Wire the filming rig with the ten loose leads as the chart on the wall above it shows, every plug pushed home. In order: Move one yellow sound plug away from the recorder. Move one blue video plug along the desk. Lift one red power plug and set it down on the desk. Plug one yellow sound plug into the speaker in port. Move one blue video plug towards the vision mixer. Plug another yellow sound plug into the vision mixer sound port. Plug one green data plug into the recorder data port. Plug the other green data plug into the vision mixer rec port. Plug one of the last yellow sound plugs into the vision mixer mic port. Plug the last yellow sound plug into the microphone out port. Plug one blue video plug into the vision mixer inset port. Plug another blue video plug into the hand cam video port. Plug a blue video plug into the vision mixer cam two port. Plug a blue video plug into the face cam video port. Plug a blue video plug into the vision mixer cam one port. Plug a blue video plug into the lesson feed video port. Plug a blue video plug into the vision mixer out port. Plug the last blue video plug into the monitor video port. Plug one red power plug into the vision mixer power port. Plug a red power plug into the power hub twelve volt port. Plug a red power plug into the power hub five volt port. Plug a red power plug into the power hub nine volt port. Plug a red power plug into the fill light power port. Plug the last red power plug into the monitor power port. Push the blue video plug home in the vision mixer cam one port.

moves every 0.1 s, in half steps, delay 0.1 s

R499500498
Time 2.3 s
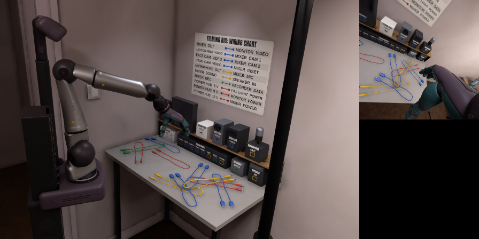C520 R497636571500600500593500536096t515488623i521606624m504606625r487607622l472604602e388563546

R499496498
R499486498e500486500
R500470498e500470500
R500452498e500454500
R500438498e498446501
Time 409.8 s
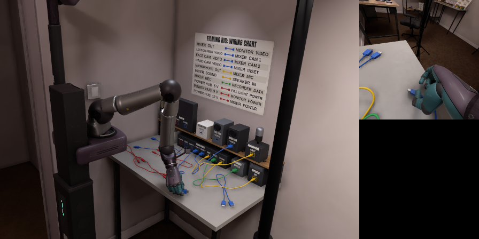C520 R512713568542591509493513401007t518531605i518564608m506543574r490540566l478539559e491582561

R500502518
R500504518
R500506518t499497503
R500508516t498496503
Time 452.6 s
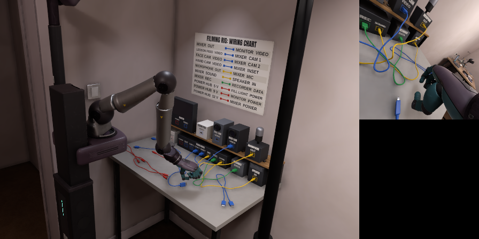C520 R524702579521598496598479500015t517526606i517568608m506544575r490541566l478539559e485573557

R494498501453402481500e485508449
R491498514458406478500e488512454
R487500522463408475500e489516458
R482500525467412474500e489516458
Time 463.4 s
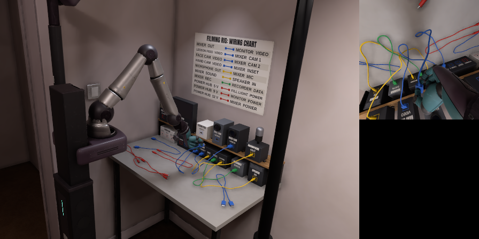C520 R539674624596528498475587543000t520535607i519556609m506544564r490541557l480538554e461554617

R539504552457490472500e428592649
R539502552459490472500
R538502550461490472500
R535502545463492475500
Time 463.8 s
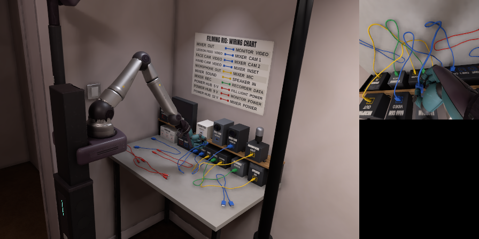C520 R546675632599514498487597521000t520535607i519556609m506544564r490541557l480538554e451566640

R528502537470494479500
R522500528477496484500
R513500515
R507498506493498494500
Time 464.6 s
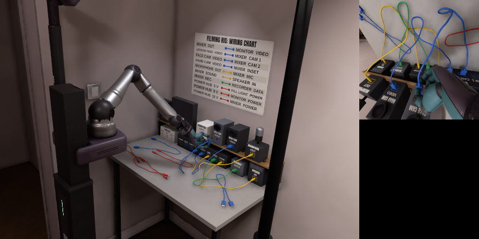C520 R551675640600500501500600500000t520535607i519556609m506544564r490541557l480538554e438585657

hold
hold
R501498496
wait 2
R504500499
R507500504
R516500512500500502500
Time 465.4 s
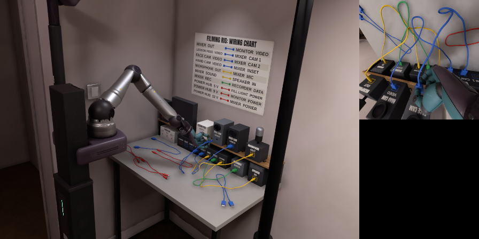C520 R552675640600500501500600500000t520535607i519556609m506544564r490541557l480538554e438586657

R520500519497500503500
R526502522
R527502525497498503500
R524502520497498503500
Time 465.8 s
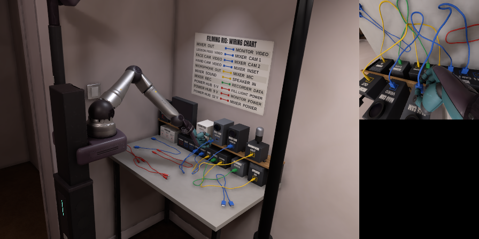C520 R554675643600501501499600499000t520535607i519556609m506544564r490541557l480538554e439587657

R517500514
hold
R503500503
hold
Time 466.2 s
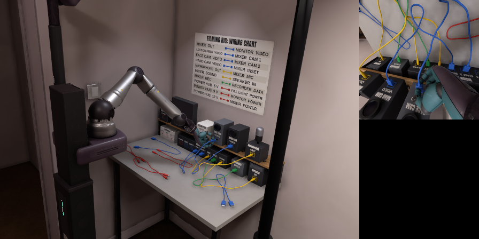C520 R558675646600502502498600497000t520535607i519556609m506544564r490541557l480538554e442587657

hold
hold
R502498499
R504498501
R507498504
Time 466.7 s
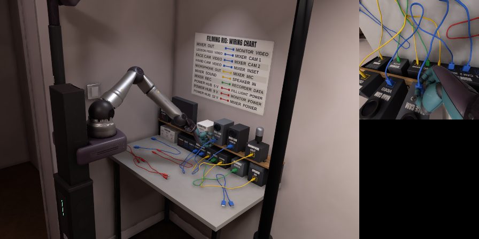C520 R558675646600503502498600497000t520535607i519556609m506544564r490541557l480538554e442587657

R509500504
R507500504
R507500504
hold
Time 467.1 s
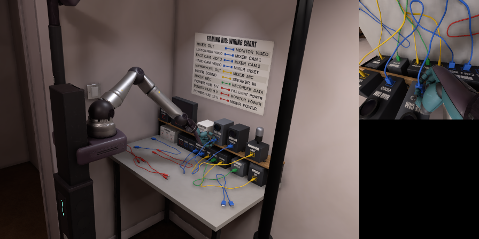C520 R559676647600503502497600497000t520535607i519556609m506544564r490541557l480538554e442588657

hold
R502498500500500500500
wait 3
R504498501
R505498503
R507498506
R511498507
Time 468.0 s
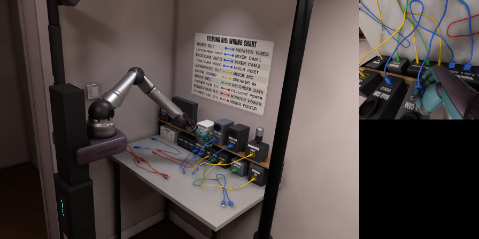C520 R559676647600503501497600497000t520535607i519556609m506544564r490541557l480538554e443588657

R510498509
R512498509
hold
R510496509
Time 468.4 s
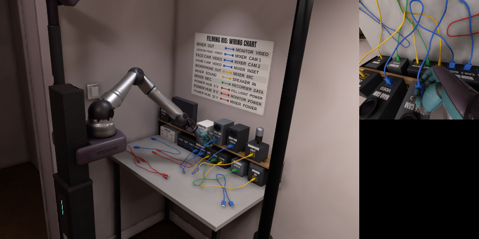C520 R560676647600503501497600497000t521535607i519556609m506544564r490541557l480538554e443589657

hold
hold
R506494510
R504492511
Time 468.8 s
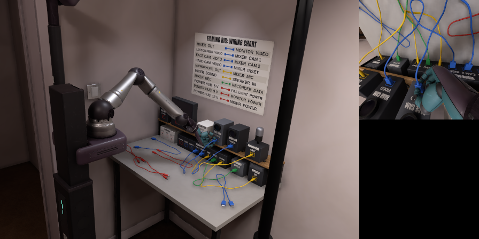C520 R560676647600503501497600497000t521535607i519556609m506544564r490541557l480538554e443589657

R503492513
R505492515
R504490517
R506490518
hold
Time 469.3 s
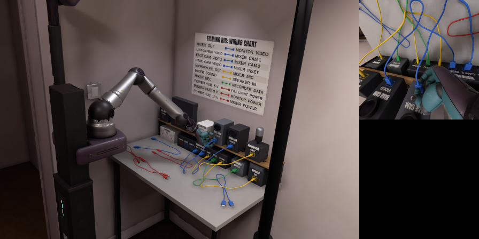C520 R560676647600503501497600496000t521535607i519556608m506544564r490541557l480538554e443589657

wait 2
R505492515
R504494511
R501494506
R500496502
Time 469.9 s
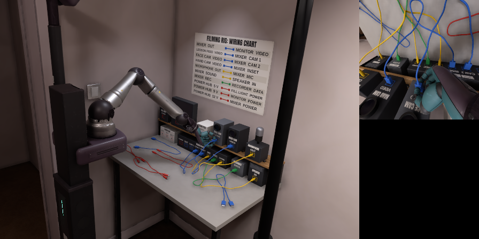C520 R560676648600503501497600496000t522536606i519557609m506544564r490541557l480538554e443589657

R498496500
R499498498
R501498496
hold
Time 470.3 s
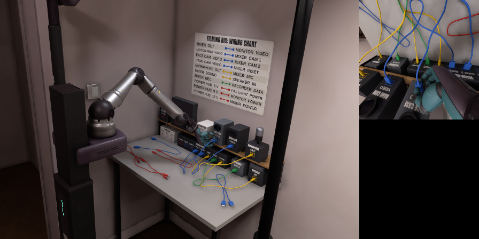C520 R560676648600503502497600497000t522536606i518557609m506544564r490541557l480538554e443588657

hold
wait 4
R501498496498502500500
R501498496498506501500
R501500496495510503500
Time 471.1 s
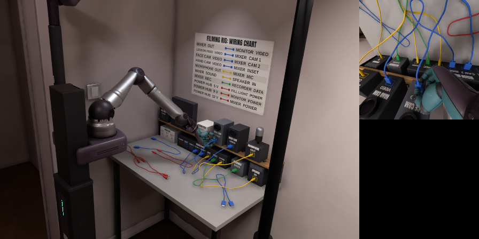C520 R560676647600503501497600497000t522536606i518557609m506544564r490541557l480538554e443588657

R499500496493512503500
R499500498491512502500
R497500497493510503500
hold
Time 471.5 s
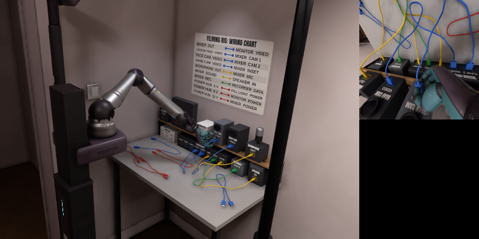C520 R560676647600504496496600494000t522536606i518557609m506544564r490541557l480538554e441591658

R499500498498504500500
hold
hold
hold
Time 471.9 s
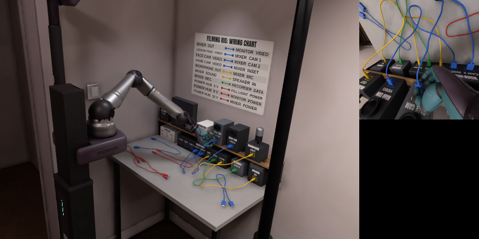C520 R560676647600504493495600492000t522536606i518557609m506544564r490541557l480538554e440593659

hold
R500498498
R502498499
R504498501
R506498501
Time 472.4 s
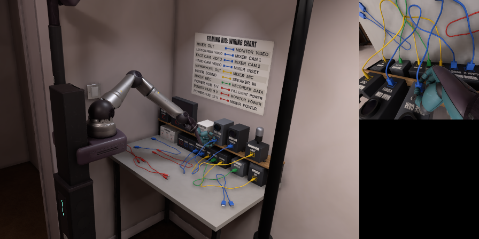C520 R560676647600504493495600492000t522536606i518557609m506544564r490541557l480538554e439593660

R505498503
R507498504
R507498506
R507498506
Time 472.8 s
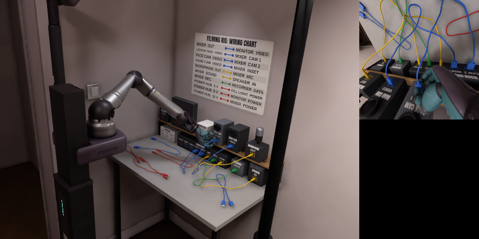C520 R560676647600504493495600492000t522536606i518557609m506544564r490541557l480538554e440594659

hold
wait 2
R507496506
R508496508
R510496509
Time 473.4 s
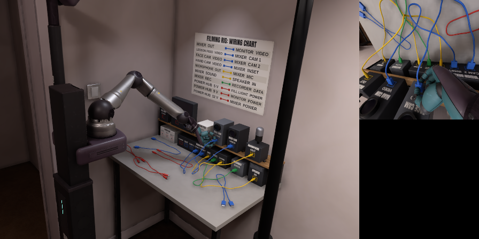C520 R561676648600504492495600492000t522536606i518557609m506544564r490541557l480538554e440594659

R512496511
R513496513
R513496515
hold
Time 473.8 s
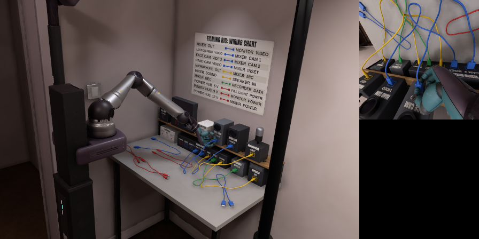C520 R561676648600504492495599491000t522536606i518557609m506544564r490541557l480538554e440594659

hold
hold
hold
R510496511
R511496513
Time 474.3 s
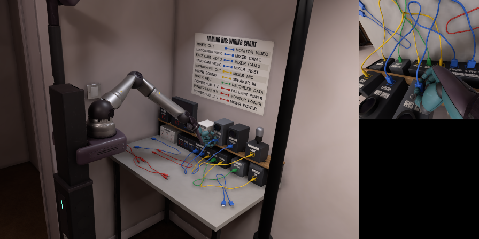C520 R562676649600504492495599491000t522536606i518557609m506544564r490541557l480538554e441595659

hold
R509496512
R506496508
R501498502
R500498498
